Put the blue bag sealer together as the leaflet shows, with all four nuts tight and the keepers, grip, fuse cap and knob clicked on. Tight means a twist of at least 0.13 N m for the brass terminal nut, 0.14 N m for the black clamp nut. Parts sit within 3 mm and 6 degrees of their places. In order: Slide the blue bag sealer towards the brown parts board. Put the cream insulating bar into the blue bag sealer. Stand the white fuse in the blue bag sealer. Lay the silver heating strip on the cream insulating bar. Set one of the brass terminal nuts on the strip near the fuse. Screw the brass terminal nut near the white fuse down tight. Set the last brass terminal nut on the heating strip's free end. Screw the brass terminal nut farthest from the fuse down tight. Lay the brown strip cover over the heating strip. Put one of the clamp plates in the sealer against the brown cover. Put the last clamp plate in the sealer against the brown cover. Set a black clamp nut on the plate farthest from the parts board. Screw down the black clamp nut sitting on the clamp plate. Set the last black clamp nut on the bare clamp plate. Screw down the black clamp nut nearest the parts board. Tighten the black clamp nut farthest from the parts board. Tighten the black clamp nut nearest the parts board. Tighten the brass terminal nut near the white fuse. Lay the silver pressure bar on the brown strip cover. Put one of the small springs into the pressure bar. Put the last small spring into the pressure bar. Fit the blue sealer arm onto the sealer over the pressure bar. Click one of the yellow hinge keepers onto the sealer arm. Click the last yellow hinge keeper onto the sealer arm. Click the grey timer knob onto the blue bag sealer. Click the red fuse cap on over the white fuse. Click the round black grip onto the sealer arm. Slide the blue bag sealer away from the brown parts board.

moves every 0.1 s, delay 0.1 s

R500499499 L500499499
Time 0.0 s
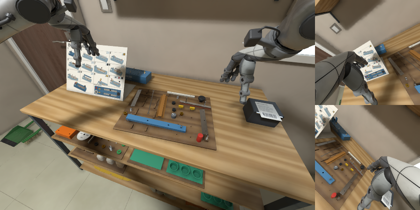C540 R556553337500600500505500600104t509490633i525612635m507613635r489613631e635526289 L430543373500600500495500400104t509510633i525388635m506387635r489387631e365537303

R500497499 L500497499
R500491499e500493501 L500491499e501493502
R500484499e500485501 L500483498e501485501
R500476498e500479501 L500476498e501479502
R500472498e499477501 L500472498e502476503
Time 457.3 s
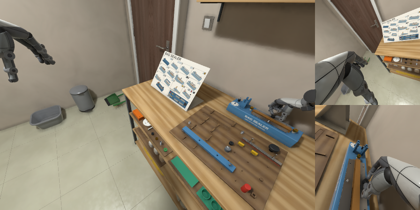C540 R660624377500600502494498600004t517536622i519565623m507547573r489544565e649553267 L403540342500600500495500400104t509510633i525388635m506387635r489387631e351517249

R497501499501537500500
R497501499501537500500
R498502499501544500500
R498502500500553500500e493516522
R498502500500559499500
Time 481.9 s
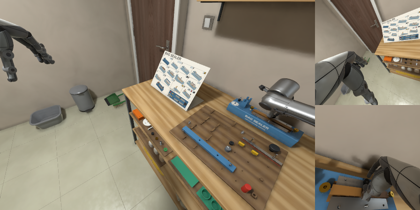C540 R659624377504600500592497539012t516531622i519572624m507547574r489545566e644565278 L403539342500600500495500400104t509510633i525388635m506387635r489387631e351517248

R500498500501483501500m500500505r500499504
R500498500m499500503r500499503
Ri499500500m499500502
Rr500500501
Rm500500501
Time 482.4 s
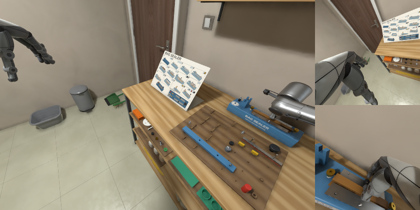C540 R659624377503600501585497552013t516530622i518571624m506547579r489543571e646563274 L403539342500600500495500400104t509510633i525388635m506387635r489387631e351517248

hold
R501499498
hold
R500499499
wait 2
Rt500502500i500497500
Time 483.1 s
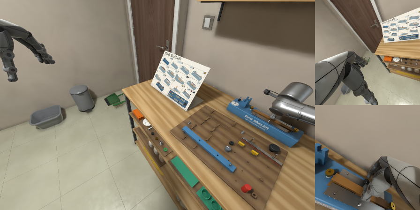C540 R659624377503600501585497552013t516530622i518571624m507547580r489543571e646563273 L403539342500600500495500400104t509510633i525388635m506387635r489387631e351517248

Rt501505500i501495500
Ri501494500
Rt501505500i501494500
Rt500501500i500494500
Rt500501500i500498499
Rt501505498i501495497m500500499r500500499
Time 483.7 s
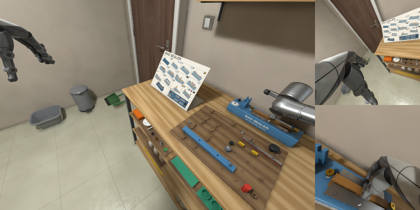C540 R659624377503600501585497552005t517534623i519565624m507547580r489543571e646563273 L403539342500600500495500400104t509510633i525388635m506387635r489387631e351517249

Rt501506498m500500497r500500497
R500499499500504500500t501506498i501495498m500500496r500500497
R501500498500518500500r500500497e493504515
R501500498500534500500m500500497r500501498
R501501499500548499500r500501498
R500501500499555499500t501507498
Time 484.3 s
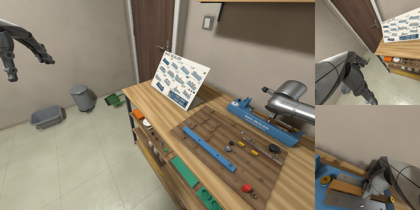C540 R660624376502600501596497530005t517534622i519564623m507547575r489544567e644565279 L403540342500600500495500400104t509510633i525388635m506387635r489387631e351517249

R499501501499553500500t501507498i500498499
R499502501499544499500t501509498r500500499e464509547
R499501499499526499500t501509498i500497499m500500499
R500501498499510499500t501507499r500500499
hold
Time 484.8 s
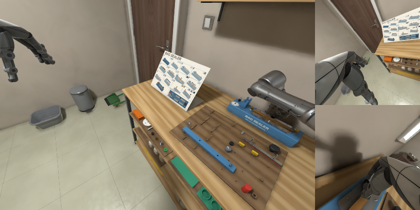C541 R659624376502600499588497453004t517535622i519565623m507547574r489544565e629571299 L403540342500600500495500400104t509510633i525388635m506387635r489387631e351517248

Rt501507498i501494498m500501499r500501499
Rt501505499i501496499m500500499
Rt500501500i500499500r500499500
Rt500499500i500501500m500499501r500499501
Rm500500501
Rt500499500i500502500
